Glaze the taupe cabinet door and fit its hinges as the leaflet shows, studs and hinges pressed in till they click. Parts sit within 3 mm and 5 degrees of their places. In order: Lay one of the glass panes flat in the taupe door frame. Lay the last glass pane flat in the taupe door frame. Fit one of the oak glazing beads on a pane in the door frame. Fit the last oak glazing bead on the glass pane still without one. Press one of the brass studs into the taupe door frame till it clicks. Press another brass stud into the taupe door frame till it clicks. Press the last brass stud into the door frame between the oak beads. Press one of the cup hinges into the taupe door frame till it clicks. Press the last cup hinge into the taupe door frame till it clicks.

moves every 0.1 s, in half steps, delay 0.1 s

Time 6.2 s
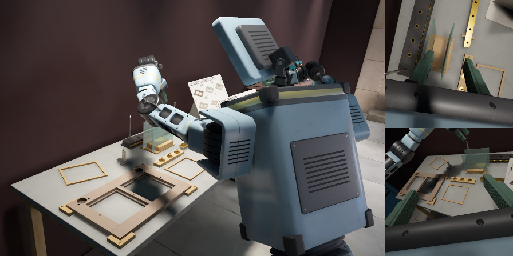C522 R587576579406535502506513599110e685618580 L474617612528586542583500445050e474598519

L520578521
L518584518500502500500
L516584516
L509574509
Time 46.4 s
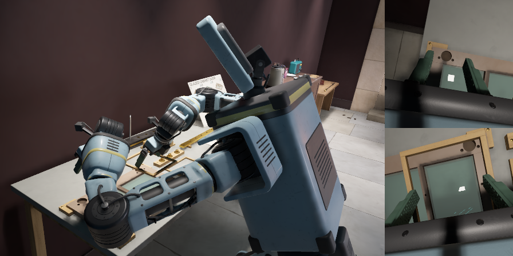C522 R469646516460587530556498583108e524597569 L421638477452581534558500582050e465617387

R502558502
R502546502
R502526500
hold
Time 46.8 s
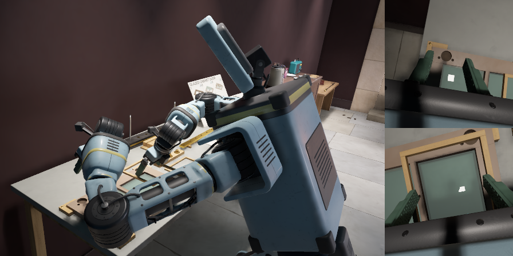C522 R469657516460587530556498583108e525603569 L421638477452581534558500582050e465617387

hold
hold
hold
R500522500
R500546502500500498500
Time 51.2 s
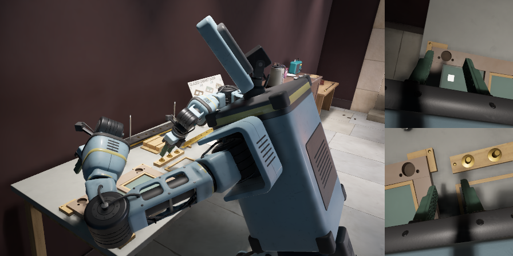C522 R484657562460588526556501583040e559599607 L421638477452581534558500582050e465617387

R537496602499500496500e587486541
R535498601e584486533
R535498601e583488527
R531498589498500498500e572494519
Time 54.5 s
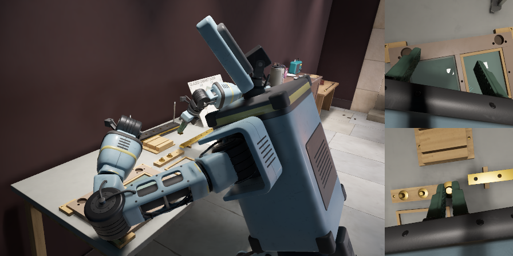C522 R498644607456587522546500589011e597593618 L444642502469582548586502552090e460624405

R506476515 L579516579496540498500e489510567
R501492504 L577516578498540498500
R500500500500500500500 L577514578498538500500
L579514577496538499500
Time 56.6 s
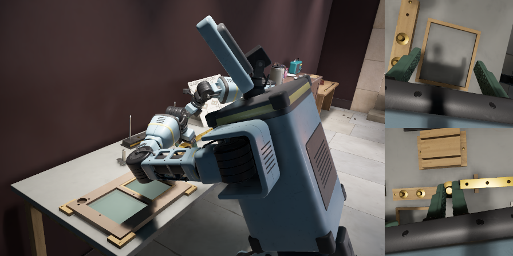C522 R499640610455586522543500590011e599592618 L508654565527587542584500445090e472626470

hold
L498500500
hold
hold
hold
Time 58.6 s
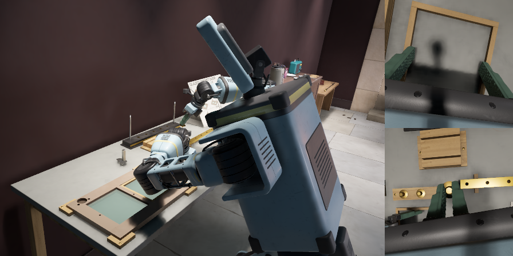C522 R499640610455586522543500590011e599592618 L513678567528587541582500443108e479637470

L499442496500498500500
L486420484500490500500
L472424464500480500500
L453448442500468500500
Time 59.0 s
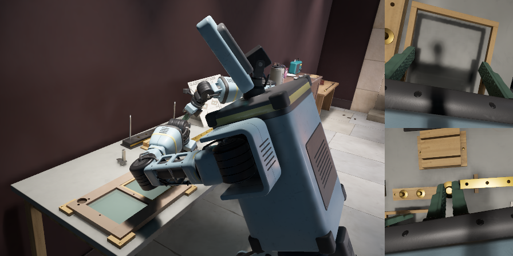C522 R499640610455586522543500590011e599592618 L509663563525587543587500450108e473631467

L439478424498458500500
L434494417498454500500
L434498415500456500500
L432500415500456500500
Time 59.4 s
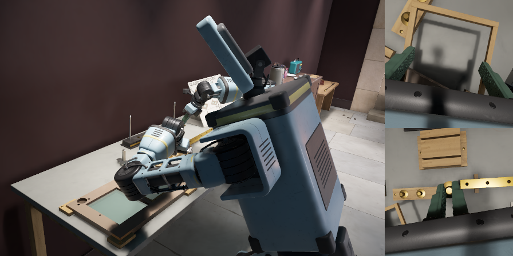C522 R499640610455586522543500590011e599592618 L495660546509587549598500481108e465633449

L432498415498454500500
L432498415498454500500
L432498415498456502500
L433500413498456502500
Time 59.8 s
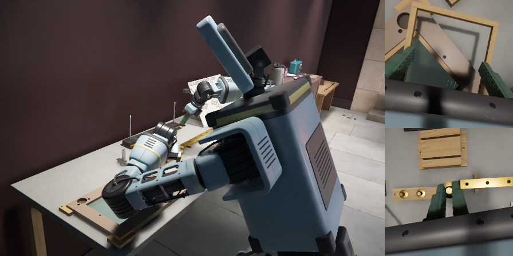C522 R499640610455586522543500590011e599592618 L480660526492588548599501516108e462634430

L433498413500454500500
L433498413500454500500
L431498412498454502500
L431498410498454502500
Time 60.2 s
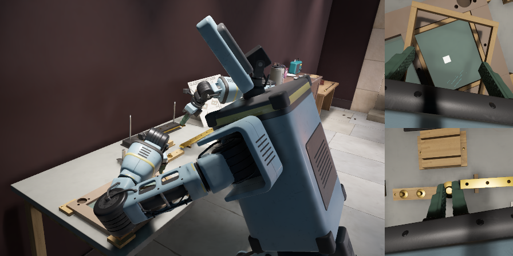C522 R499640610455586522543500590011e599592618 L465659507475588541587501550108e463632412

L433498411498456500500
L435498413498456500500
L438500415498458502500
L450498431500466502500e511476449
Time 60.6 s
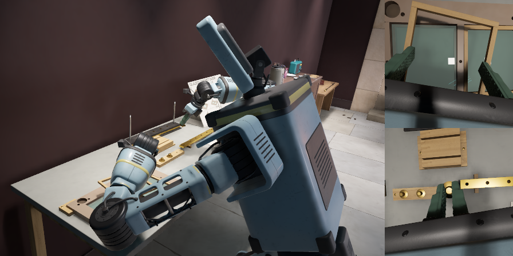C522 R499640610455586522543500590011e599592618 L450659488463588530566502575108e465629397

L464498451500474500500
L481498475498486500500
L495500493
L498500500
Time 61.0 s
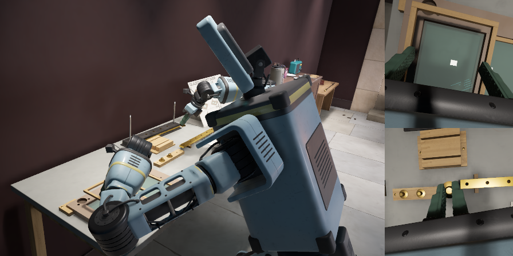C522 R499640610455586522543500590011e599592618 L445659481460588524556503583108e466626392

hold
hold
L504524501
L508546501498500500500
L508552501496502499500
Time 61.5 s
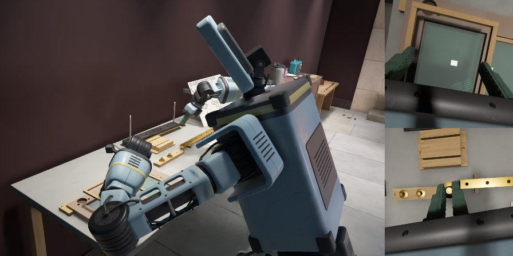C522 R499640610455586522543500590011e599592618 L446662481460588524556503583108e467628392

L506544501
L506532501
L502518500
L500510500
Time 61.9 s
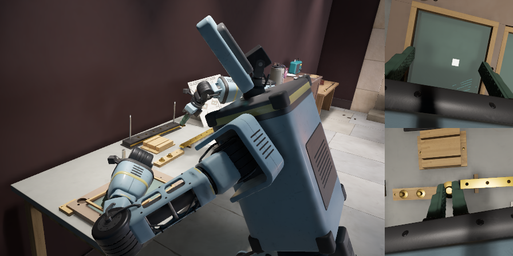C522 R499640610455586522543500590011e599592618 L447671481460589523557504582108e469631392

L500508500
L499506504
L499502508
L499500508
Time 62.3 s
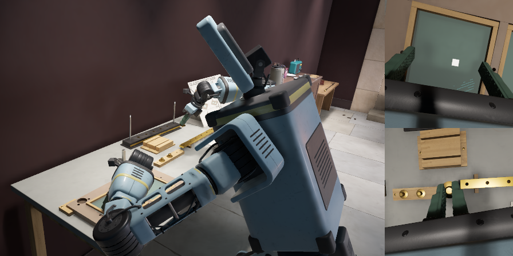C522 R499640610455586522543500590011e599592618 L447673482460589523557504582108e469632392

L499500508
L499504504502500500500
L500506502506500501500
L500510500508500501500
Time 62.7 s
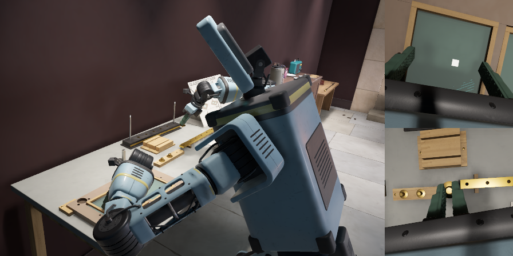C522 R499640610455586522543500590011e599592618 L447673483459588524556504583108e469633392

L502510500506500501500
L502508498
L500504498502500500500
L500504498
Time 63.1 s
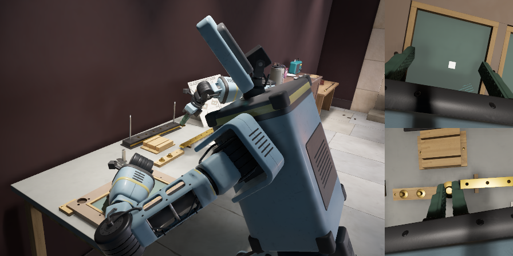C522 R499640610455586522543500590011e599592618 L447675482459587527556501583108e470633390

hold
hold
R496508471500496500500 L500502498500500500490
R491518440500492498500
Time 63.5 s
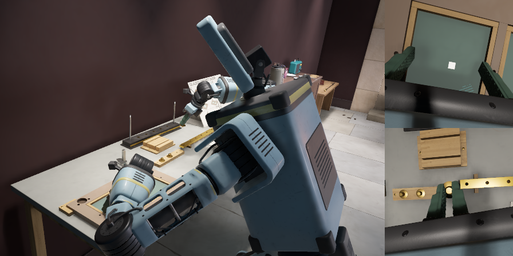C522 R499640610455586522543500590011e598592618 L447675482459587527556501583107e471633390

R488524418500488498500 L500500500
R486526405498486498500e454502496 L500494500
R485528399498486498500e448502495 L500468500
R485528399498486498500e442508493 L496440499
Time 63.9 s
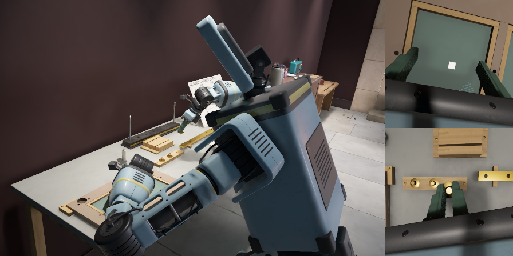C522 R496645591454587517534499594011e588593617 L447674482459587527556501583098e470632390

R487532399498486498500e435510488 L480420497502500500500
R487530399498486498500 L465412493504502502500
R485528399498486498500 L445414489503502506500
R485528399498486498500 L429424487505500509500e490456487
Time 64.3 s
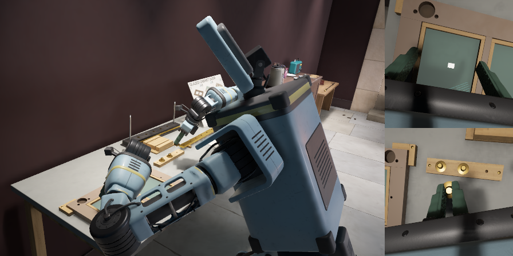C522 R493652569454588512524500597011e573596613 L441656481457586529557500582098e467624389

R487530399498486498500 L421432486507500509500
R487530399498486498500 L423436486507502509500
R486530401498486498500e423518456 L437448488505502507500
R488526408498488498500e429514455 L455462492505502505500
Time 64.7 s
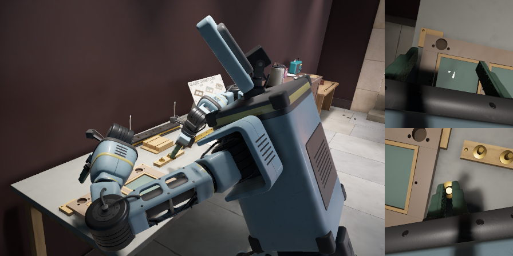C522 R490659547455589506514500599011e556601605 L425641478452581533558500582098e465617387

R489520426500490498500 L476480495
R493516447500492500500
R497510473
hold
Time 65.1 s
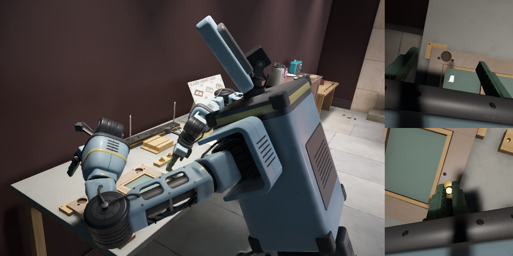C522 R488663532456590503507500600011e547604598 L420638477452580535559500581098e465616387

R500498500
L500500500
hold
R500500500
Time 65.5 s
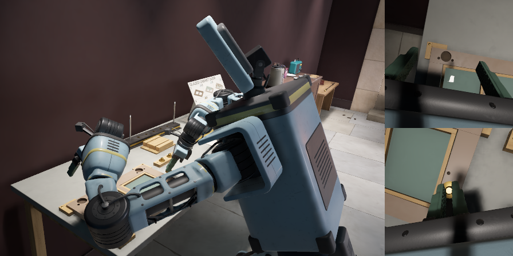C522 R488663532455589503507500600011e547604598 L421638477452580535558500581098e465616387

R490504501
R469512504500498498500
R461522505
R467528502
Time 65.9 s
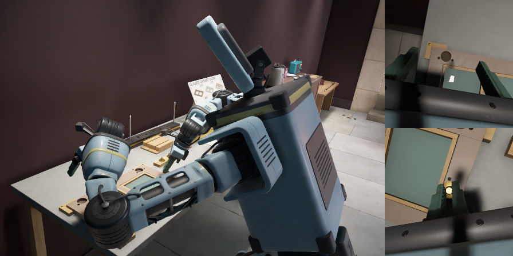C522 R483666532456590503506500600011e546605597 L421638477451580535558500581098e465616387

R480526501
R490514501
R498508500
R502510500
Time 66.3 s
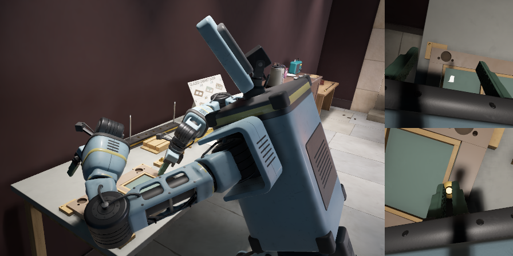C522 R480669532456590503506500600011e545608595 L421638477451580535558500581098e465616387

R500512500e498500498
R500512500
R500508500
R502508500
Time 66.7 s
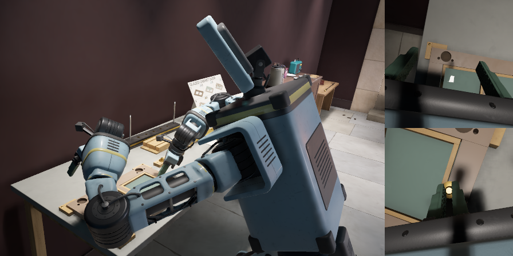C522 R480671532456590503506500600011e544608595 L421638477451580535558500581098e465616387

hold
hold
R502516500
R500524500
R502534500500500498500
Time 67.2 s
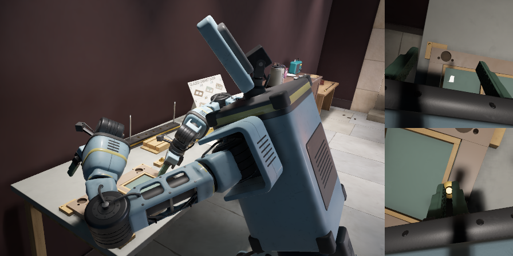C522 R480671533455589503506500600011e545608595 L421637477451580535558500581098e465616387

R502542500
R502546500
R502548500
R502550500
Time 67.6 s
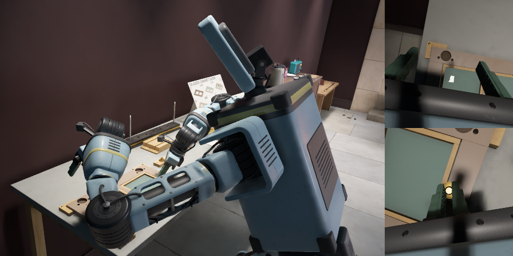C522 R480672533453588503506499600012e545609595 L421637477451580535558500581098e465616387

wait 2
R502536500
R502522500
R502512500
R502504500
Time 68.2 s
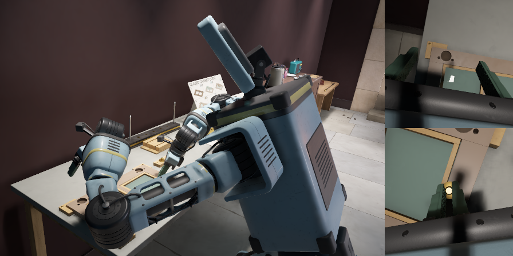C522 R480672533455589503506500600011e545609595 L421638477452580535558500581098e465616386

R502500500
R502496500
hold
hold
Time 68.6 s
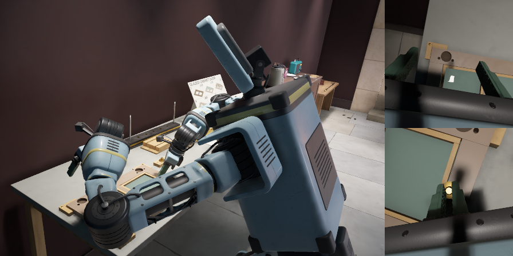C522 R480672533456590503506500600011e545609595 L420638477452580535558500581098e465616386

R502498500500500500514
R502498500500500500528e498492500
hold
R500492500
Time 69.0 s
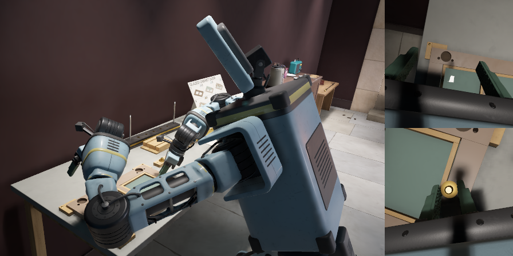C522 R480671533456590503506500600039e545608595 L421638477451580535558500581098e465616387

R498468500
R499442506500504500500
R503438537500516500500
R509446570500530500500e531466528
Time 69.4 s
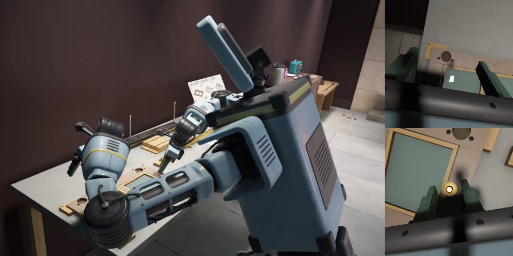C522 R480661536456590505511500599039e546603598 L421638477451580535558500581098e465616387

R514468595500540500500e544476536
R517488607502546500500e548488536
R516498613502548500500e548496532
R516498613502548500500e549496530
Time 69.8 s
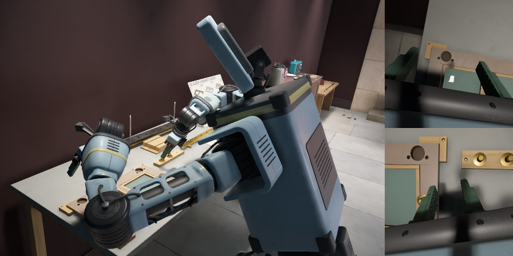C522 R484656558460589520543500590039e556599605 L421638477452580535558500581098e465616387

R518498611500548500500e543496524
R519498605500546500500e542498521
R513498584502538500500e528498514
R510500562502526500500
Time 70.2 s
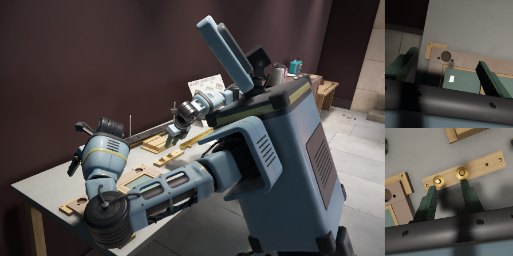C522 R487656581468589532571500571039e565598610 L421638477451580535558500581098e465616386

R506500531500514500500
R503500510
hold
hold
hold
